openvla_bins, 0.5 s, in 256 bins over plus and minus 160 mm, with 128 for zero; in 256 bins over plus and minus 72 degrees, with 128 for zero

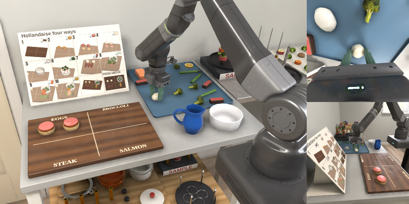R 13 -27 1269, -2 84 55, 67 42 -61, 38. Base. Camera 696, 3 -83 -55

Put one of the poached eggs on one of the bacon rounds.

129 129 128 129 128 128 101 128 128 128
